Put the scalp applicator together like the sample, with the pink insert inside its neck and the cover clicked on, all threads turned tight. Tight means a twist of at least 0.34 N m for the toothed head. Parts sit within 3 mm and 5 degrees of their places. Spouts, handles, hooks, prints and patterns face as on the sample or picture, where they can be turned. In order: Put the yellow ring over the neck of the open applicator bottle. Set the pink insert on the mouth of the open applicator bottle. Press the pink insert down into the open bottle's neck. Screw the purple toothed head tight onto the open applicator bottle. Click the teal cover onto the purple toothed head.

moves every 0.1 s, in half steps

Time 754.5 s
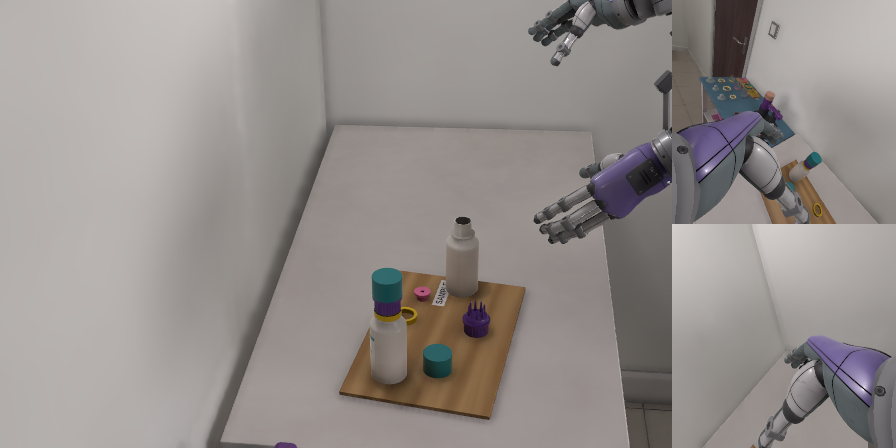C530 R580655656427568494489496599096t515488623i521606624m504606625r487607622e675640679 L570672559444557560562481576096t515512623i521394624m504394625r487393622e601663481

hold
R500494500 L500494500e490510506
R503480501e505480497 L503480501e478514518
R503462501e509462495 L503462501e479500520
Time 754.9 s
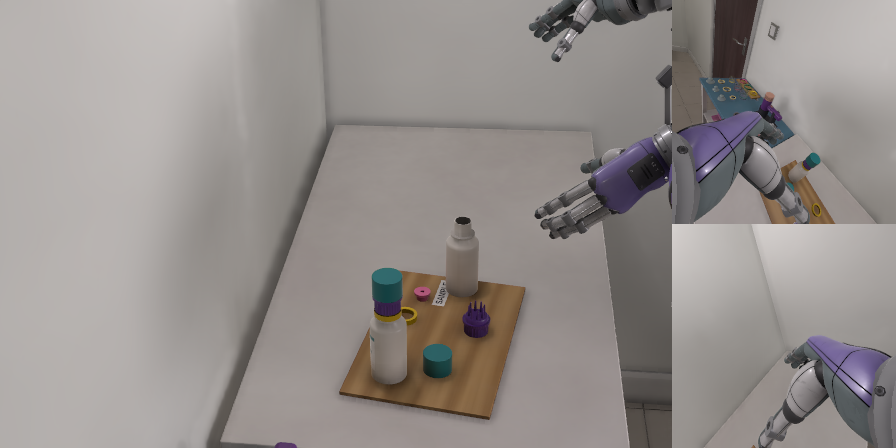C530 R580652656427568494489496599096t515488623i521606624m504606625r487607622e675638679 L571669559444557560562481576096t515512623i521394624m504394625r487393622e599665483

R503448501e509452492 L500448500e491476512
R502446499e507452493 L500446500e501464506
R501454497501500502500e506454494 L500454500501500502500e504464502
R500458500e507454496 L500460500e506464501
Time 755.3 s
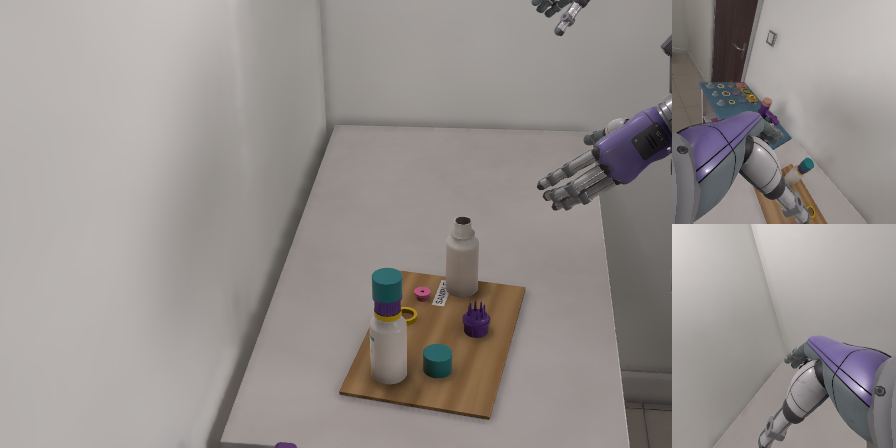C530 R580642656426568495489496599096t515488623i521606624m504606625r487607622e677628677 L571660559444557560562481576096t515512623i521394624m504394625r487393622e599659485

R498464501500500500500e505452497 L498464501500500500500e504466500
R496478500499500498500e502456499 L497478499e503474498
R496494500 L497494499
hold
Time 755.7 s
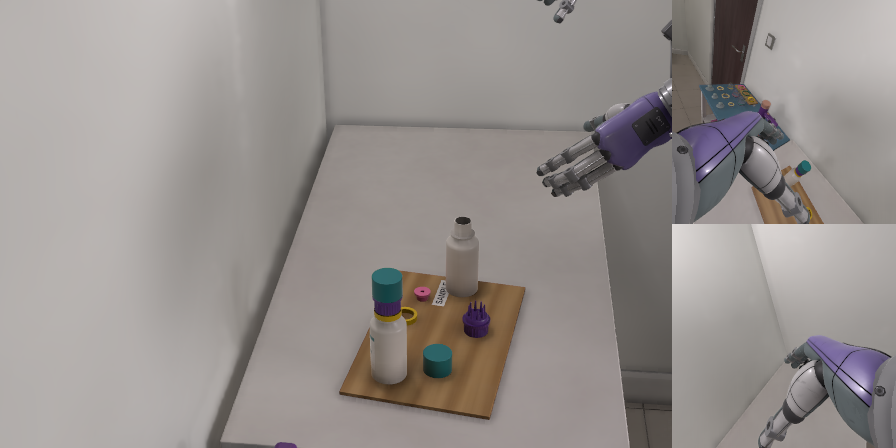C530 R580638656427568494489496599096t515488623i521606624m504606625r487607622e677620676 L570655559444557560562481576096t515512623i521394624m504394625r487393622e600653484

hold
hold
hold
hold
R496504498496500500500
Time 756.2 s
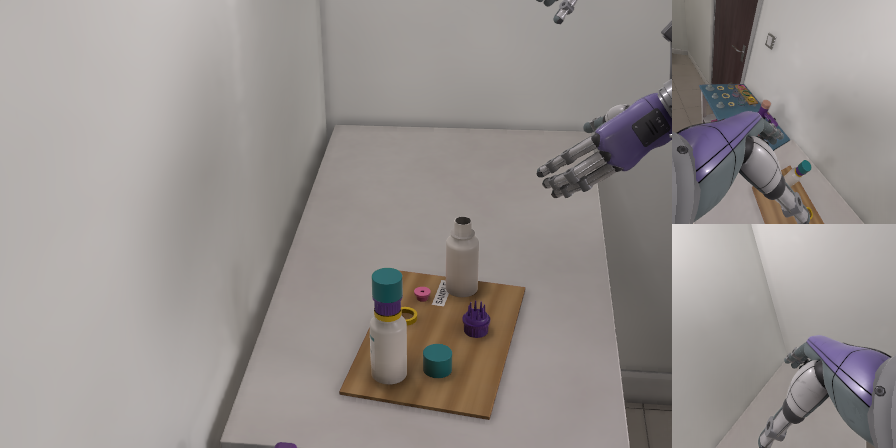C530 R580638656427568494489496599096t515488623i521606624m504606625r487607622e677620677 L570655559444557560562481576096t515512623i521394624m504394625r487393622e600654484

R494512494485498502500e500508507
R489524490471498506500e501514513
R485534483456498508500e498522520
R480540475442500509500e494530525
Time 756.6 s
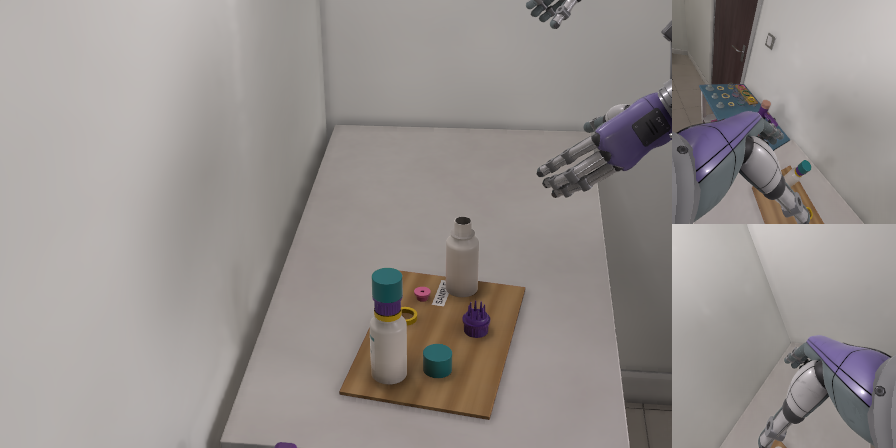C530 R578642653424563481488515598096t515488623i521606624m504606625r487607622e677623679 L570655559444557560562481576096t515512623i521394624m504394625r487393622e600654484

R479546466428500509500e493538530
R479548459415502507500e494544532
R478544448400506505500e490552537
R478540441388510501500e484560538
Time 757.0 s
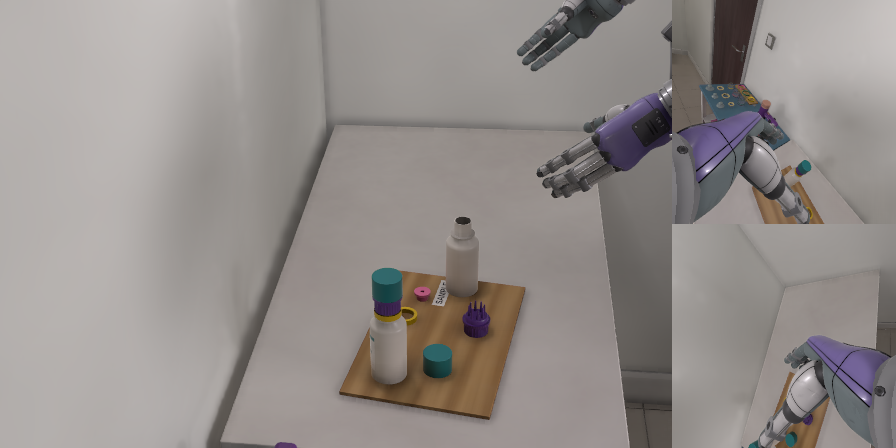C530 R573650645421542455487560579096t515488623i521606624m504606625r487607622e675632686 L570655559444557560562481576096t515512623i521394624m504394625r487393622e599654484

R478530434375514495500e480568540
R481520432364518485500e476574538
R483510433355520474500e473580536
R480502437346520463500e466586533
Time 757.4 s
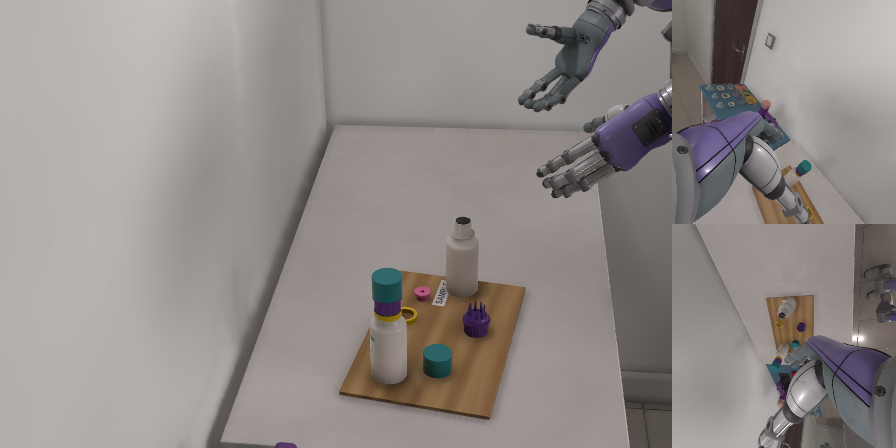C530 R569654631416498446498600500096t515488623i521606624m504606625r487607622e671646694 L570655559444557560562481576096t515512623i521394624m504394625r487393622e599654484

R478494445341518452500e457590526
R475492455339516440500e454592521
R470494462341510429500e447590514
R466500467340506420500e442592505
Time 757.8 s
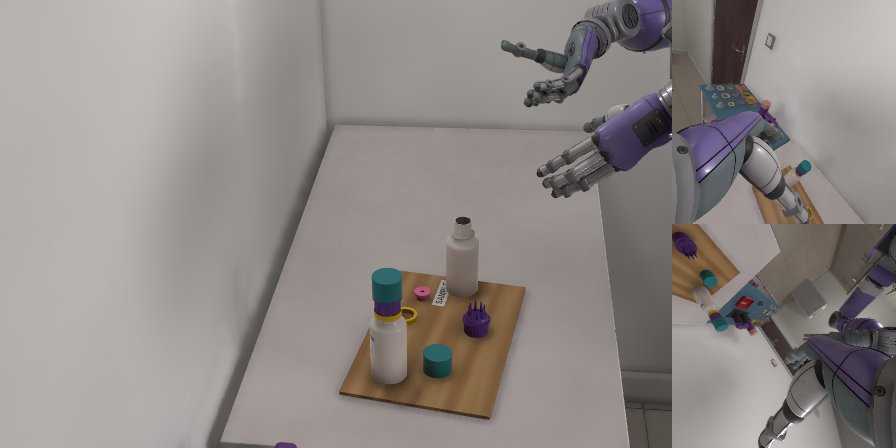C530 R563652621405485474519537409096t515488623i521606624m504606625r487607622e662664698 L570655559444557560562481576096t515512623i521394624m504394625r487393622e600654484

R460510473343502413500
R458522474350498412500
R457536472356496410500e437580485
R458554470366496408500e437572478
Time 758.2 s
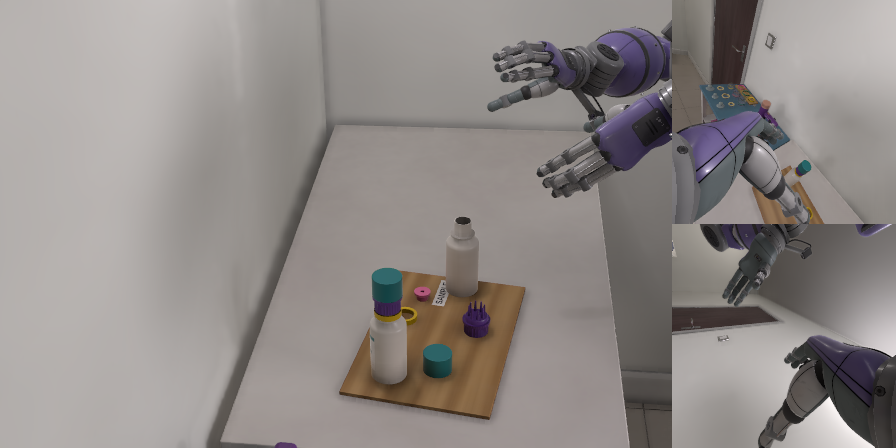C530 R554658615408525469497418443096t515488623i521606624m504606625r487607622e649682696 L570655559444557560562481576096t515512623i521394624m504394625r487393622e600654484

R462564465378496413500e438562472
R467576457386498413500e439558469
R476578454403500419500e444550466
R485582448415502423500e449544466
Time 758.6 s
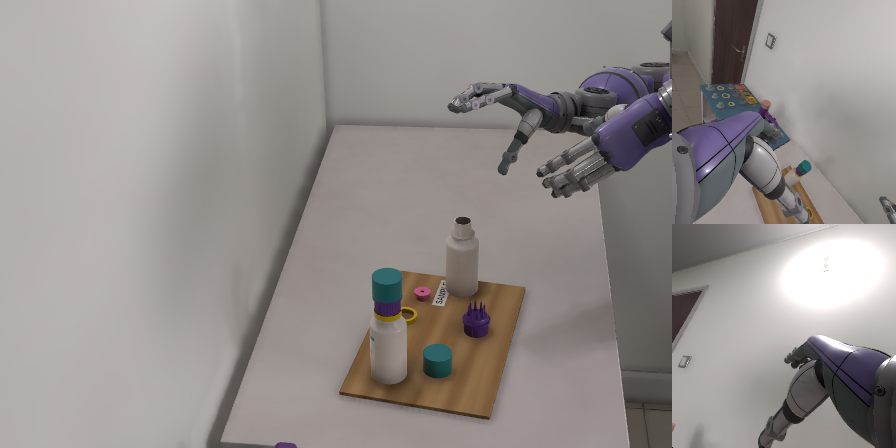C530 R548674605431539439441421517096t515488623i521606624m504606625r487607622e636694690 L570655559444557560562481576096t515512623i521394624m504394625r487393622e599654484

R494582448428506429500e451534467
R502578450440508436500e457528468
R509572454451508443500e463524471
R513560459463506452500e470520474
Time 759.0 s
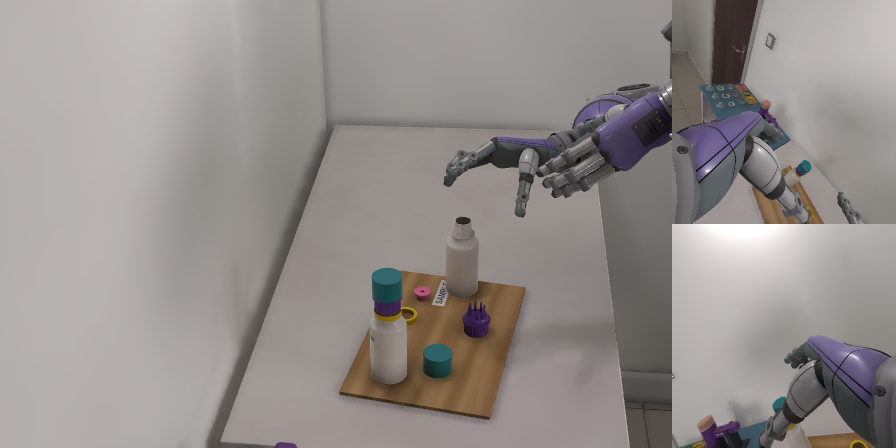C530 R548688595444537425417466545096t515488623i521606624m504606625r487607622e627701683 L570655559444557560562481576096t515512623i521394624m504394625r487393622e599654484

R513550468473506460500e475514478
R511538477482506471500e481508484
R508524483488504481500e487504490
R505512492495502491500
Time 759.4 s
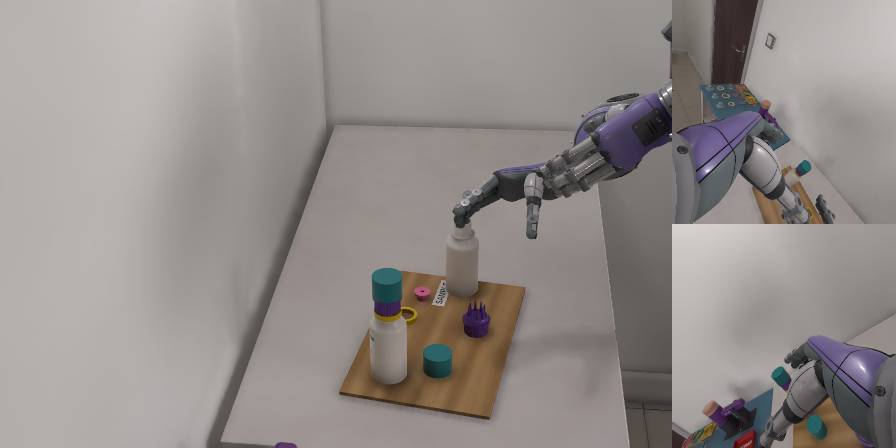C530 R551698588451536421415497552096t515488623i521606624m504606625r487607622e623703680 L570655559444557560562481576096t515512623i521394624m504394625r487393622e599654484

R501504497498500497500
hold
hold
hold
B500499498
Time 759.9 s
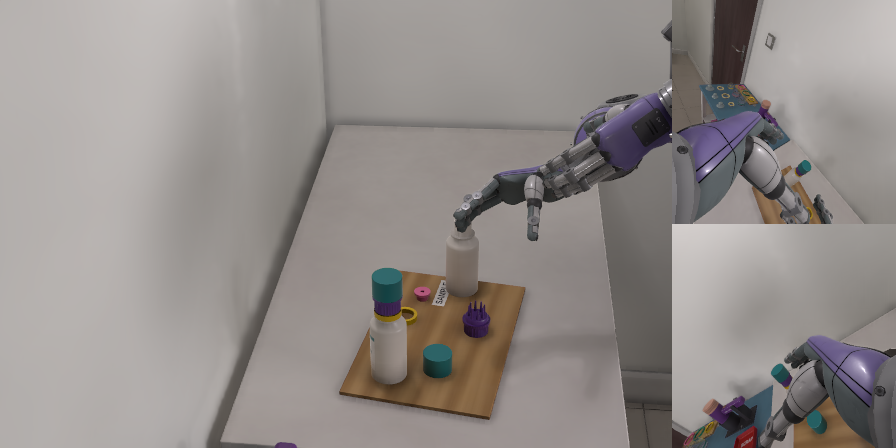C530 R551699587451536420415500552096t515488623i521606624m504606625r487607622e623703679 L570655559444557560562481576096t515512623i521394624m504394625r487393622e600654484

B502494491
B503486479
B505478468
B506472459
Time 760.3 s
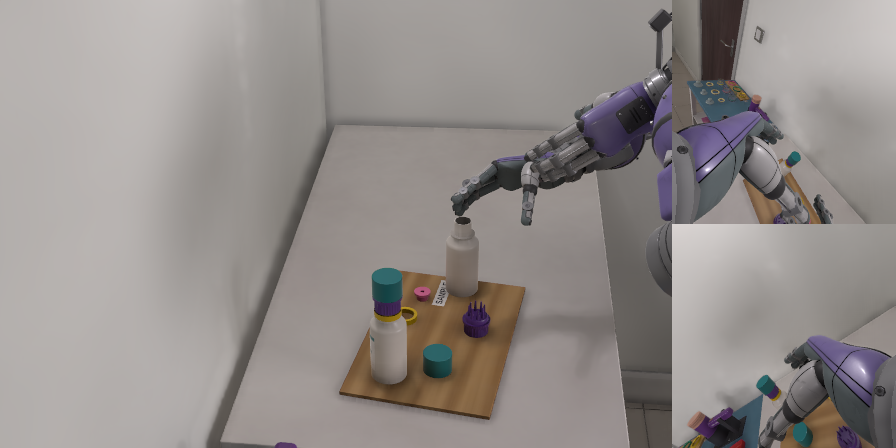C530 R551699603446536424419500558096t515488623i521606624m504606625r487607622e628703687 L568655573449557564567481571096t515512623i521394624m504394625r487393622e594654494

B507468454
B507466450
R501500502 B506467451
B506469453
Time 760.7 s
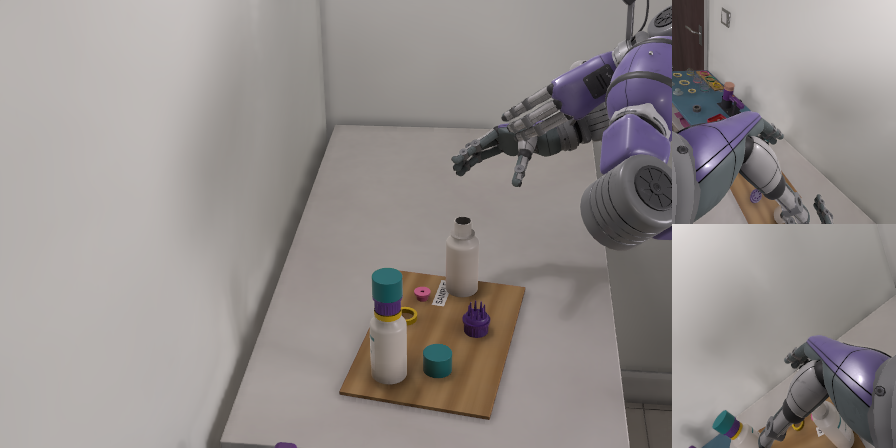C530 R555699635436536432428500569096t515488623i521606624m504606625r487607622e642703708 L567655604458557571577481561096t515512623i521394624m504394625r487393622e581654521

B505472458
B504479469
B503486479
B502494491
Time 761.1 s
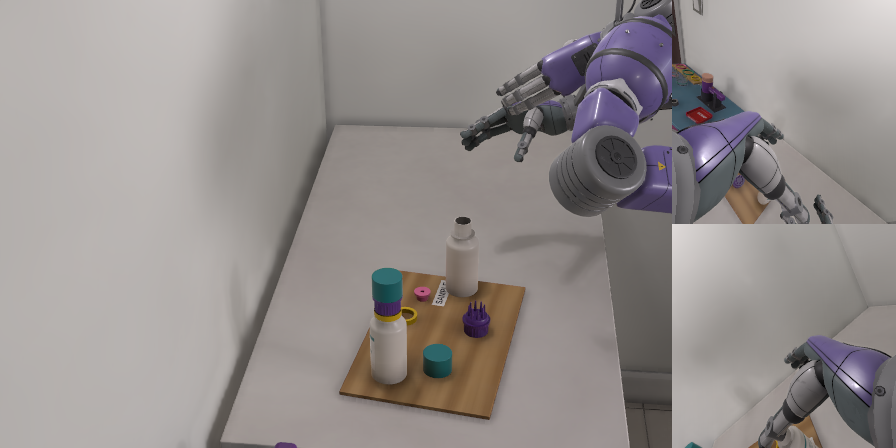C530 R559699655430536438434500575096t515488623i521606624m504606625r487607622e654703721 L569655622464557574582481554096t515512623i521394624m504394625r487393622e575654541

hold
hold
hold
hold
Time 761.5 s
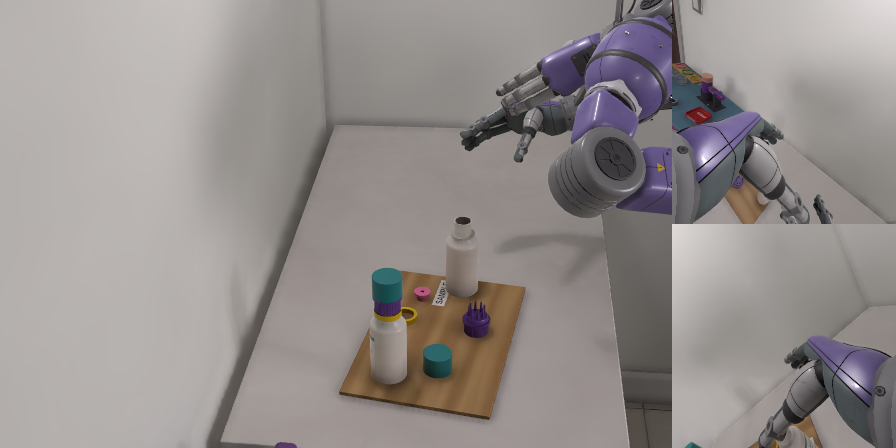C530 R559699654430536438434500575096t515488623i521606624m504606625r487607622e654703721 L569655621464557574582481554096t515512623i521394624m504394625r487393622e575654541

hold
hold
hold
E507501
E529502
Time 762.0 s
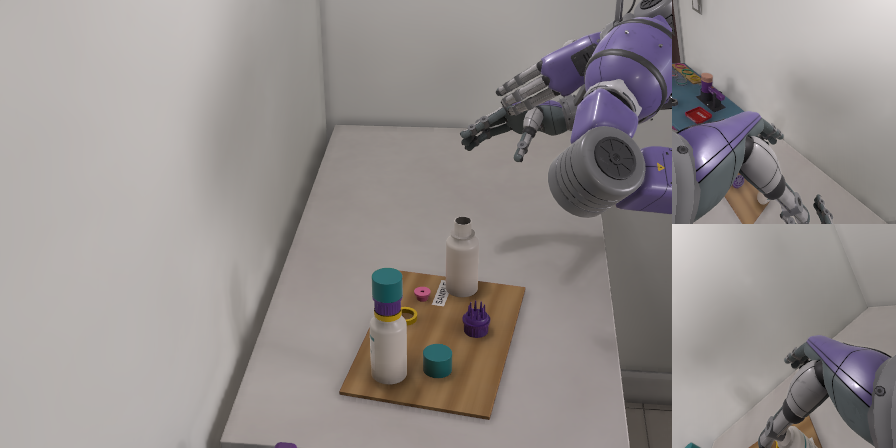C530 R559699654430536438434500575096t515488623i521606624m504606625r487607622e654703721 L569655621464557574582481554096t515512623i521394624m504394625r487393622e575654541

E561505
E592507
E612509
E611509
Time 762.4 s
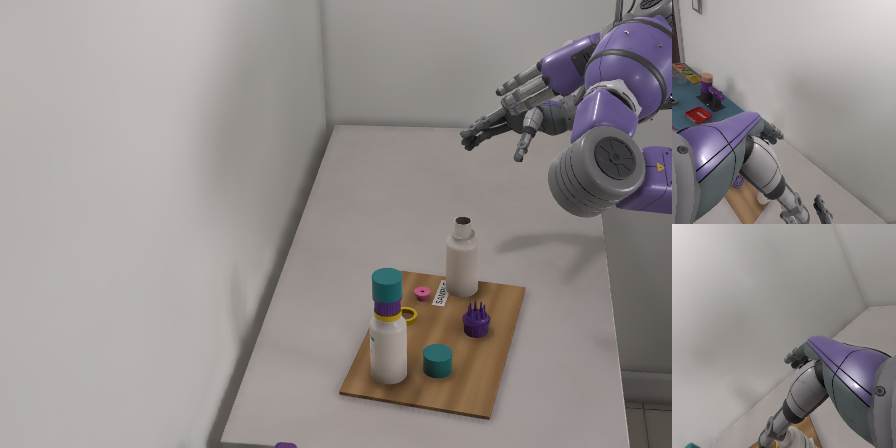C530 R559699654430536438434500575096t515488623i521606624m504606625r487607622e654703721 L569655621464557574582481554096t515512623i521394624m504394625r487393622e575654541

E590507
E557504
hold
hold
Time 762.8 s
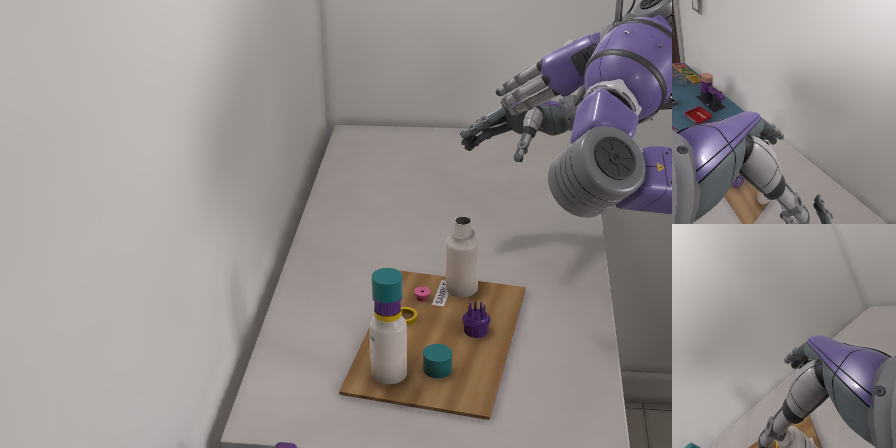C530 R559699654430536438434500575096t515488623i521606624m504606625r487607622e654703721 L569655621464557574582481554096t515512623i521394624m504394625r487393622e575654541

hold
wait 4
Li499500500m500508500r500502501
Li497500500m500530494r500525500
Li495500500m501553474r501555484
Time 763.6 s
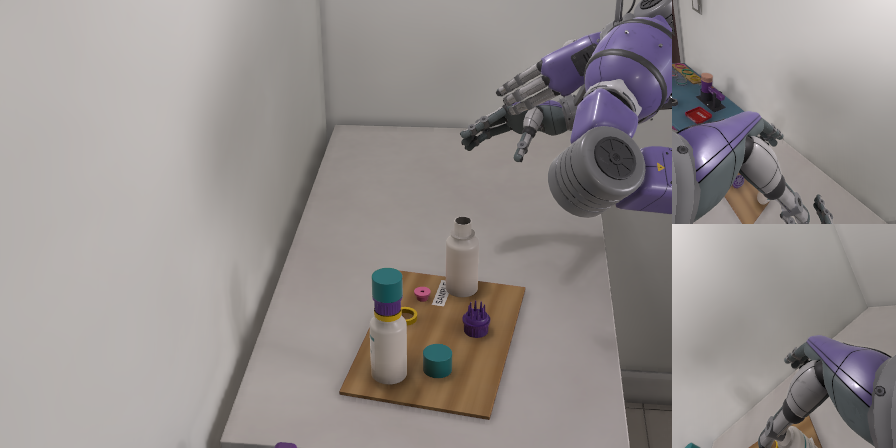C530 R559699654430536438434500575096t515488623i521606624m504606625r487607622e654703721 L569655621464557574582481554096t515512623i520394624m504405625r487400623e575654541

Li495500500m502551453r502560458
Lm502530457r502538446
Lr501511464
Lr501501484
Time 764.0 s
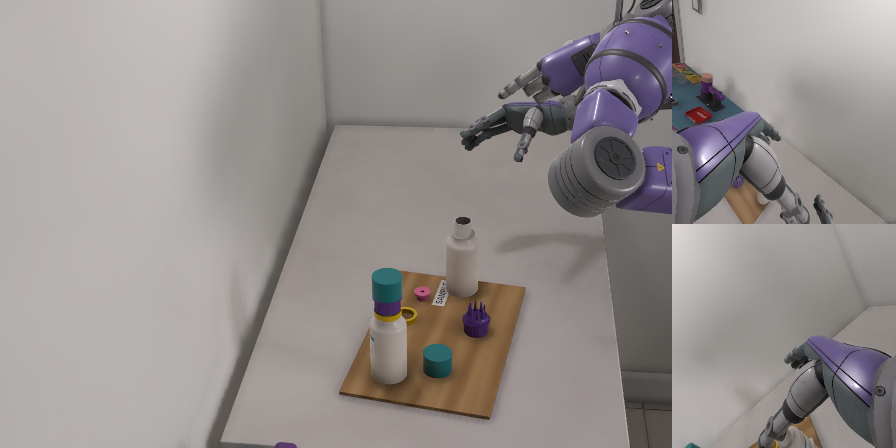C530 R559699654430536438434500575096t515488623i521606624m504606625r487607622e654703721 L569655621464557574582481554072t515512623i515395624m506456576r489459571e575654541

Lm500501498r501500495
hold
hold
hold
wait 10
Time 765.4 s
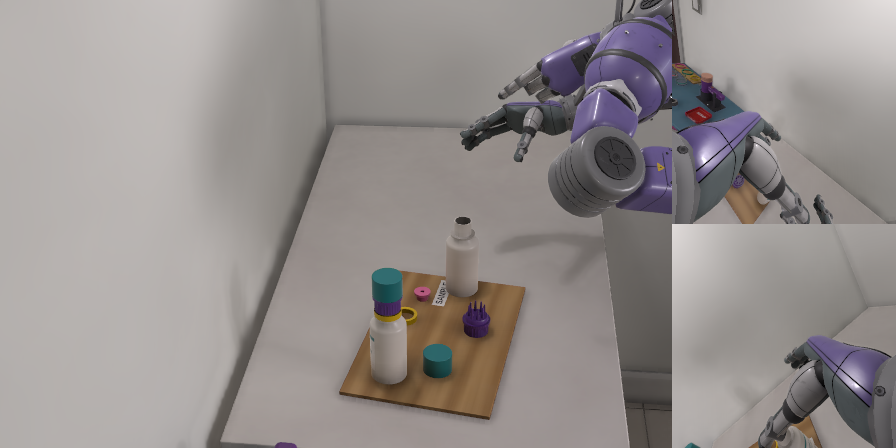C530 R559699654430536438434500575096t515488623i521606624m504606625r487607622e654703721 L569655621464557574582481554072t515512623i515395624m506457574r490459566e575654541

L496506499494504501500t500495502i500511502
L492514500489510504500t500490501i500516500e503502477
L481530498483518506500t500489501i500516496e507512464
L475542497479524506500t500489500i500512490
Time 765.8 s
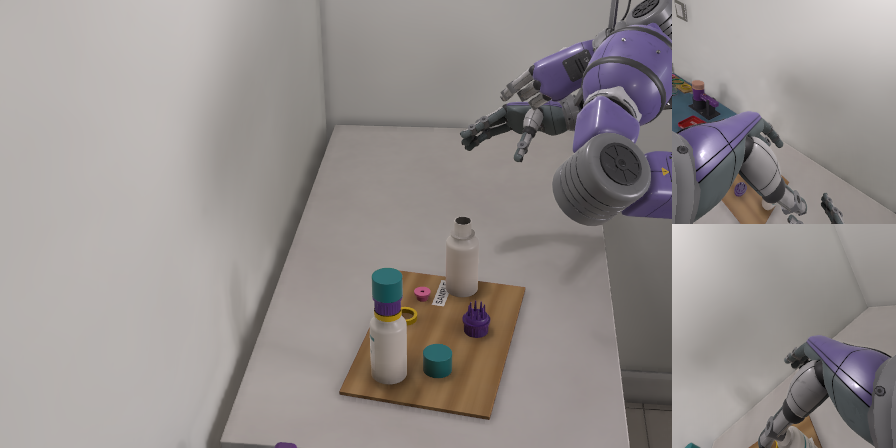C530 R559699654430536438434500575096t515488623i521606624m504606625r487607622e654703721 L566659621469563571587488548052t515502624i515413622m506457574r490459566e576655537

L467554497475526507500t500490495i500505492
L463560498475526507500t500488488i500504492
L463562498475526507500t500489492i500503499
L463564498475526509500t501485500i502514494m500500497r500500498
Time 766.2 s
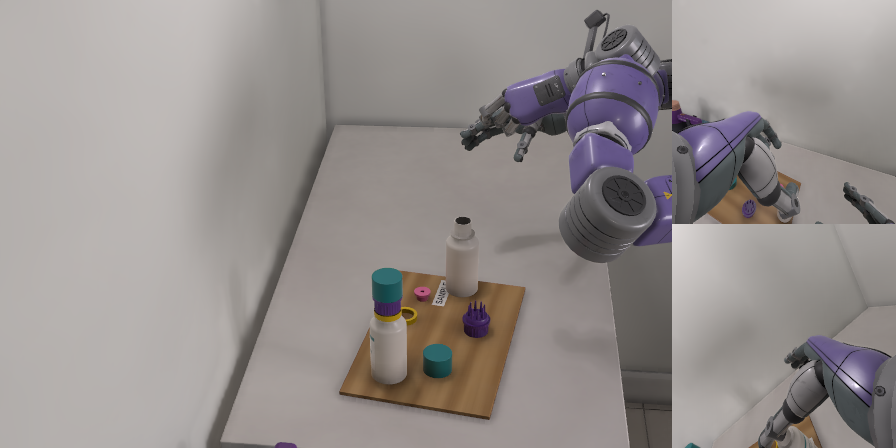C530 R559699654430536438434500575096t515488623i521606624m504606625r487607622e654703721 L559672620479574564595500531034t515487615i515419614m506457574r490459566e577663530

L465564497475526509500t500501500i500500498m500499500r500501500
L465564497475526509500t500500496i500499500m500500501e511524475
L463564498475526507500t500492494i500504500m500500499r500500499
L463564498475524507500t499503497i499497500m500500501r499500500
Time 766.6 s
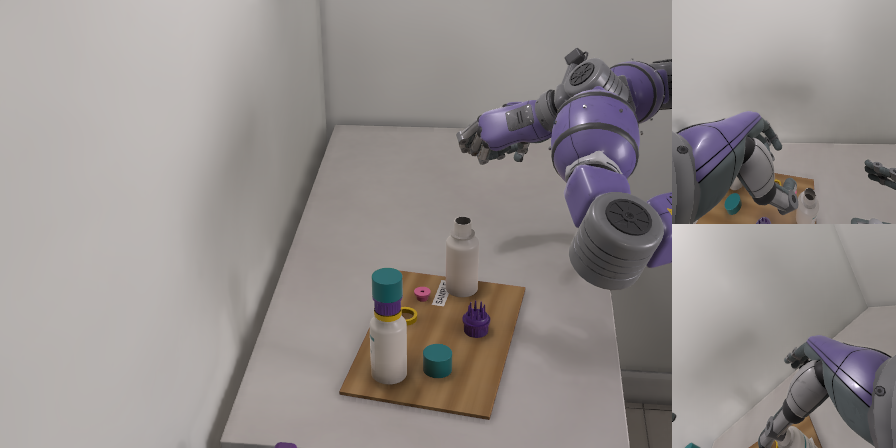C530 R559699654430536438434500575096t515488623i521606624m504606625r487607622e654703721 L551686619485584552599510512025t516481613i516425612m506456573r490460565e578669525

L465564497475524509500t500501500i500501498m500500499
L465564499473526510500t499507498i499493500m500500501r500500501
L465562499475526507500t500503498i500497500
L465564499475526507500e502514500
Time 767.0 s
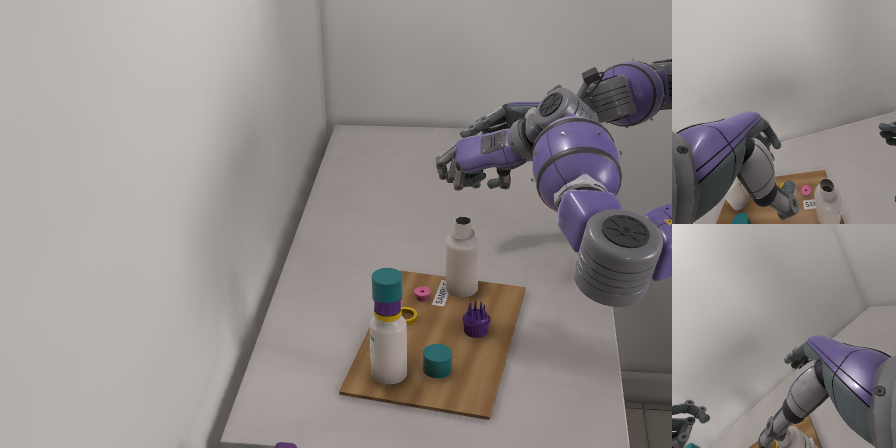C530 R559699654430536438434500575096t515488623i521606624m504606625r487607622e654703721 L544700618489592538598516491034t515487611i515419612m506456574r490460566e579674523

L463566498475526509500e502512500
L465564499475526509500
L465566499475526509500
L465564499475526507500
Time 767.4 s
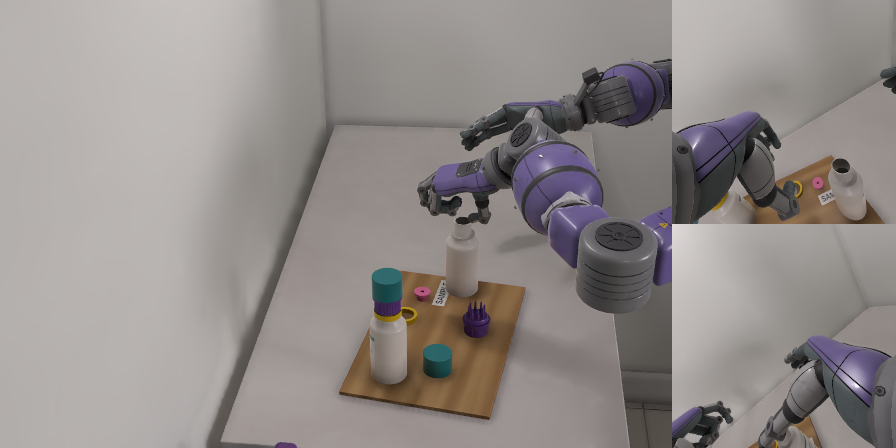C530 R559699654430536438434500575096t515488623i521606624m504606625r487607622e654703721 L537714618489597523593518469034t515487611i515419612m506456574r490460566e579677524

L465566499475524507500
L467564499475524509500
L467564499475526509500e491508518
L465566499475526509500
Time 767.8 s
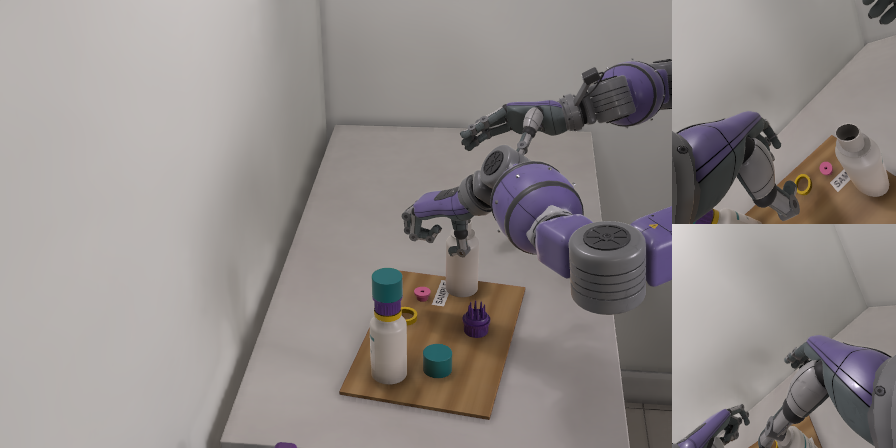C530 R559699654430536438434500575096t515488623i521606624m504606625r487607622e654703721 L529728617486599507584515449034t515487611i515419612m506456574r490460566e578680527

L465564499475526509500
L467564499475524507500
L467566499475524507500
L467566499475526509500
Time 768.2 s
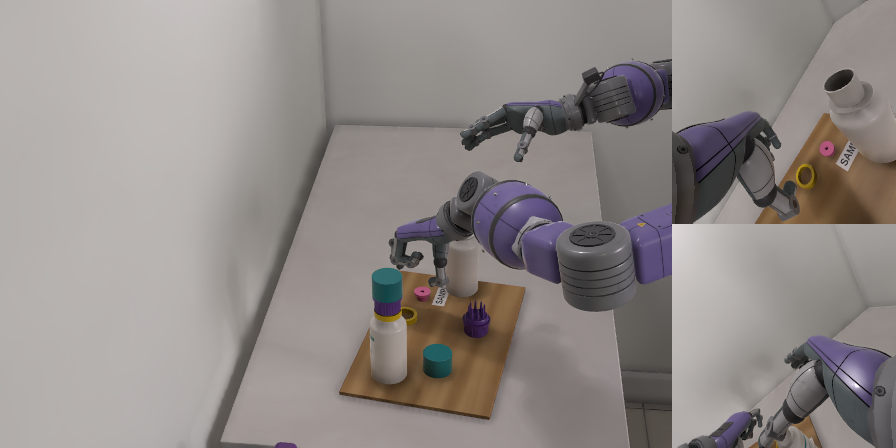C530 R559699654430536438434500575096t515488623i521606624m504606625r487607622e654703721 L523740616481598493574510434034t515487611i515419612m506456574r490460566e576683533

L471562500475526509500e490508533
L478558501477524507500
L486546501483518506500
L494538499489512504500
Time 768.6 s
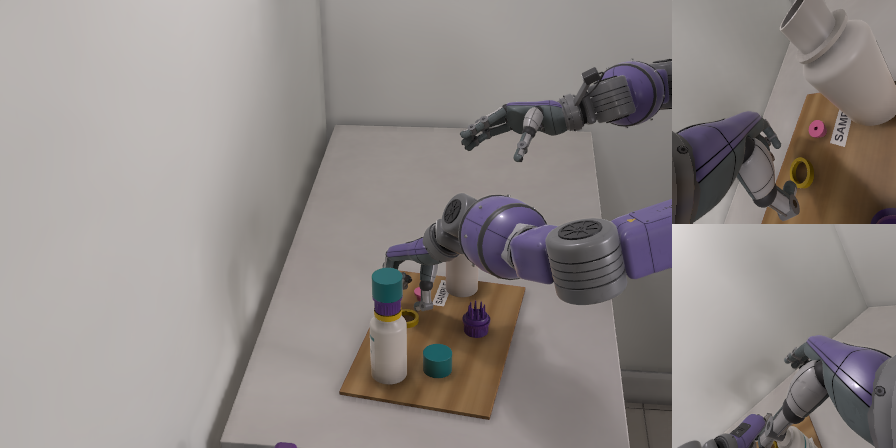C530 R559699654430536438434500575096t515488623i521606624m504606625r487607622e654703721 L518752615474595482562501421034t515487611i515419612m506456574r490460566e574686539

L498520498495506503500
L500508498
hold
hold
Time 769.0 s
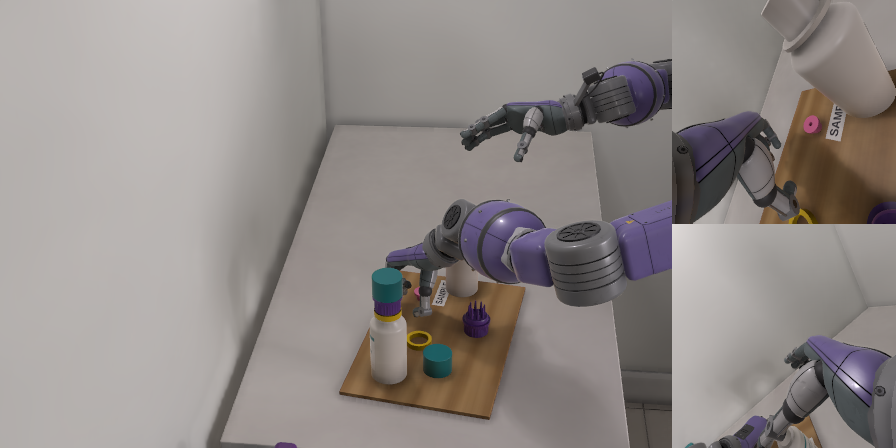C530 R559699654430536438434500575096t515488623i521606624m504606625r487607622e654703721 L517755615473594480560500420034t515487611i515419612m506456574r490460566e574687540

hold
L502498491500494500500
L504496481500486500500
L506494472500476500500
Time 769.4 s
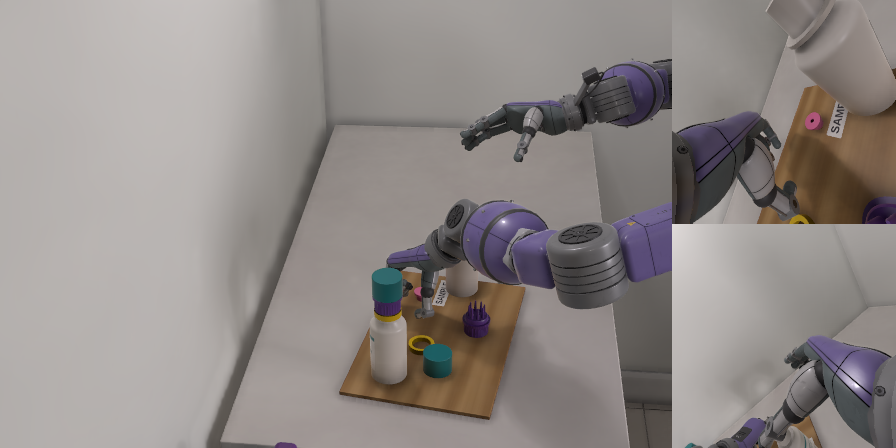C530 R559699654430536438434500575096t515488623i521606624m504606625r487607622e654703721 L518755613473594479563500422034t515487611i515419612m506456574r490460566e574687539

L509492465500468500500
L512492459500464500500
L513492452500462500500e505496483
L513494452498462500500
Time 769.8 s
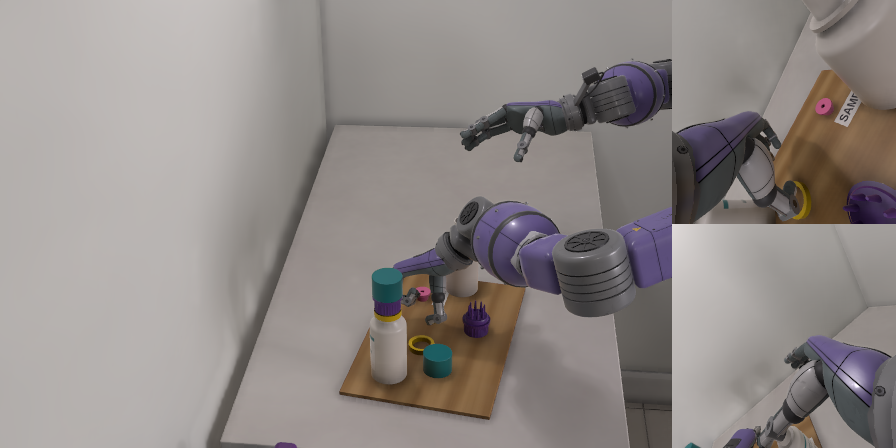C530 R559699654430536438434500575096t515488623i521606624m504606625r487607622e654703721 L520753603480594472583501444034t515487611i515419612m506456574r490460566e576687535

L511494453498464500500
L512500459500464498500
L509504463500464498500
L505512476500472500500
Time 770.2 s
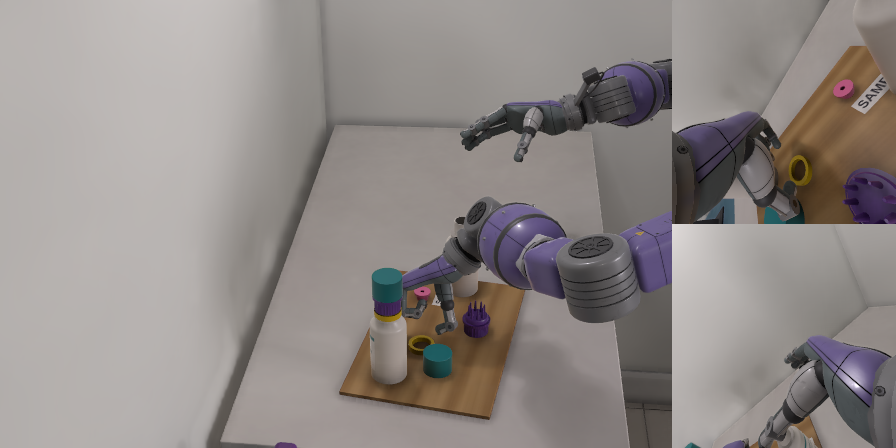C530 R559699654430536438434500575096t515488623i521606624m504606625r487607622e654703721 L523753595489594468594500467034t515487611i515419612m506456574r490460566e576688532

L502516489500480500500
L501512496498490500500
L500504498498496500500
hold
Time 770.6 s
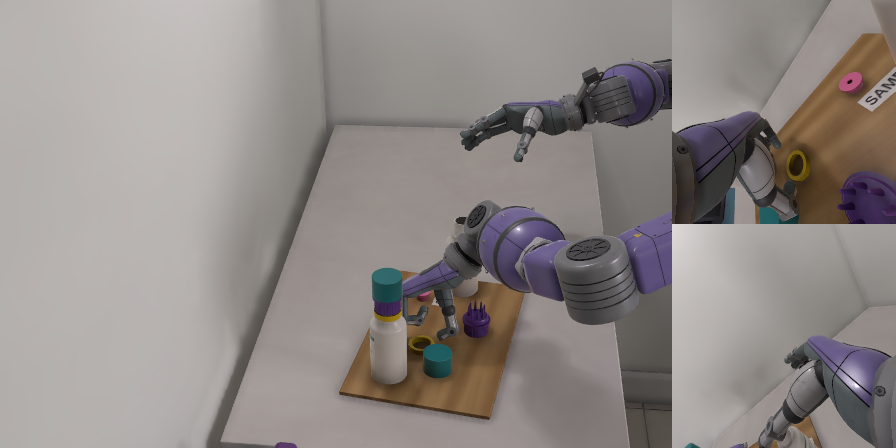C530 R559699654430536438434500575096t515488623i521606624m504606625r487607622e654703721 L523755594490594467596500473034t515487611i515419612m506456574r490460566e576689534

L500500502
hold
hold
hold
L500508500
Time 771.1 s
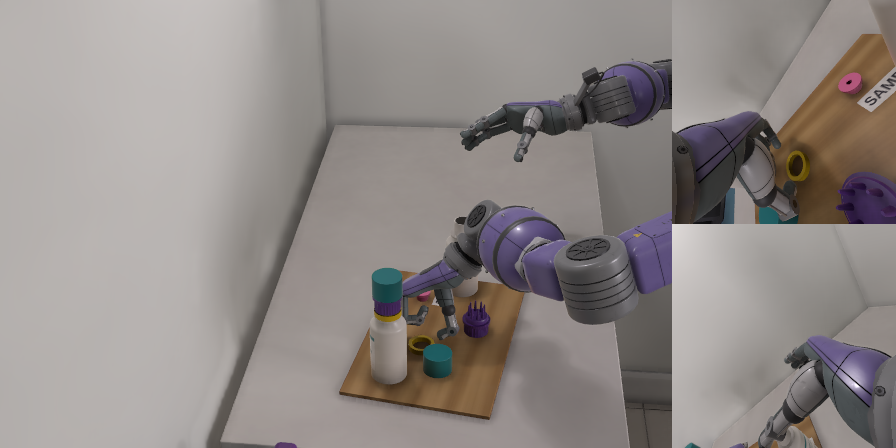C530 R559699654430536438434500575096t515488623i521606624m504606625r487607622e654703721 L523755594490594467596500473034t515487611i515419612m506456574r490460566e576689534

L500518500
L500526500
L500528500e499506506
L500524498
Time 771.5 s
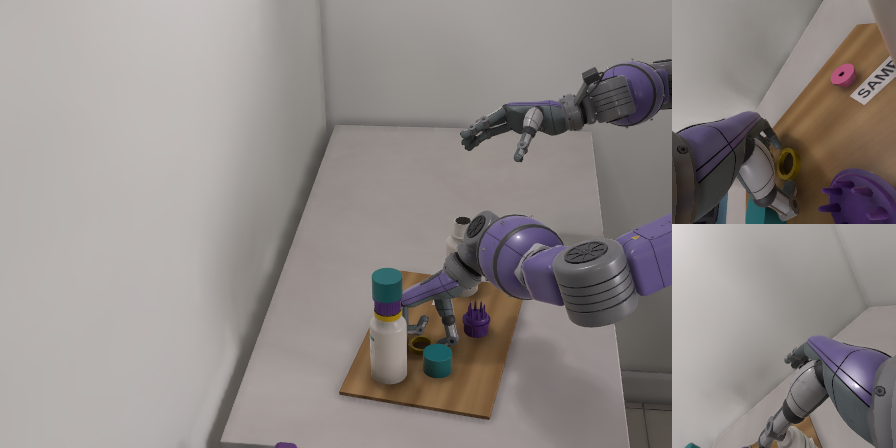C530 R559699654430536438434500575096t515488623i521606624m504606625r487607622e654703721 L523760594490594467596500473034t515487611i515419612m506456574r490460566e576691535

L500516500
L500510500
hold
hold
Lt502497496i501502496
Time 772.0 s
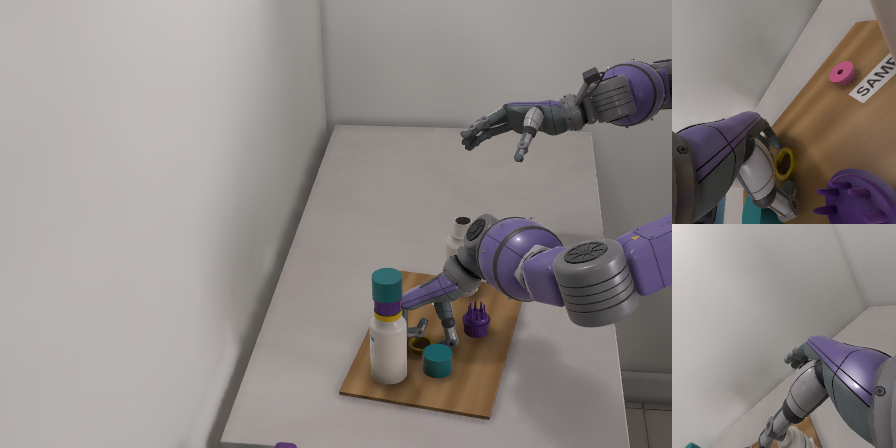C530 R559699654430536438434500575096t515488623i521606624m504606625r487607622e654703721 L523761594490594467596500473035t514488611i515419611m506456574r490460566e576692535

Lt502491496i501508496
Lt502488497i502512497
Lt501489498i501511499
Lt501493500i501506500
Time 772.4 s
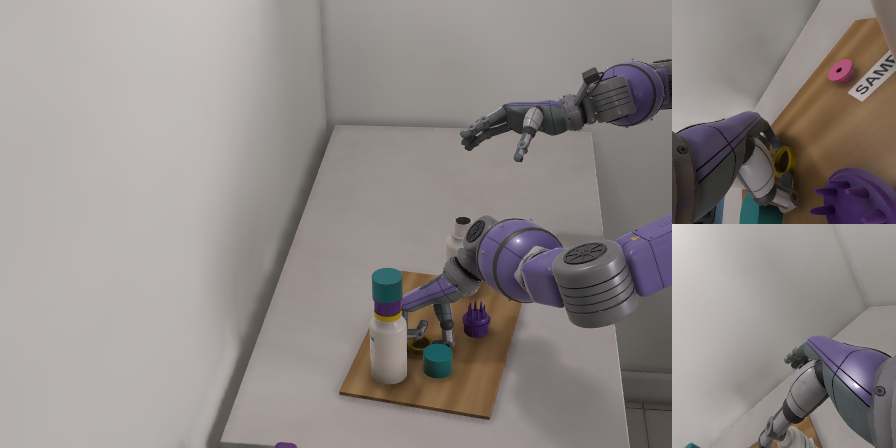C530 R559699654430536438434500575096t515488623i521606624m504606625r487607622e654703721 L523762594490594467596500473022t516479607i516427608m506456574r490460566e576692535

Lt500500499i501502499m500500499
Lt500498498i501505497m500500497r500500497
Lt500495497i501507496
R501500504 L500498500t500494498i501506498m500500497r500500497
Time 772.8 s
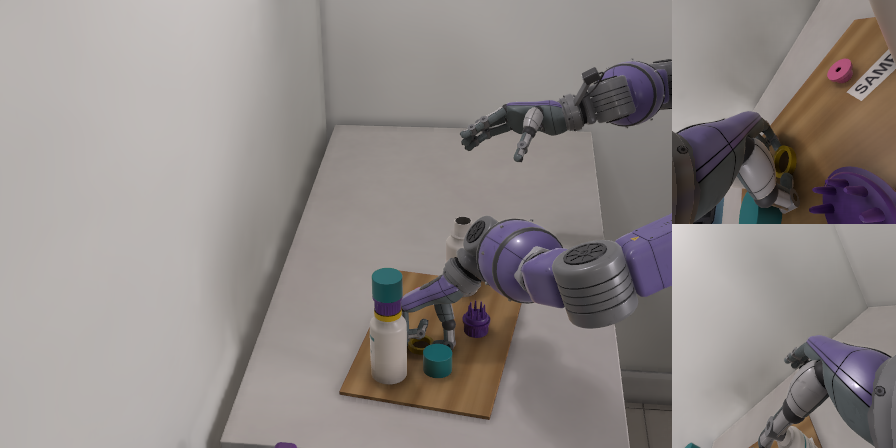C530 R559699654430536438434500575096t515488623i521606624m504606625r487607622e654703721 L523762594490594467596500473022t517479606i517428607m506456571r490460563e576692535

R501500522 L503478504500502500500t500493498i501508498m500500497r500500497
R501500547 L506454511500506500500m500500497
R502498579 L515430532500516500500m500500497r500500497
R503498604 L525418550500524500500m500500497r500500497
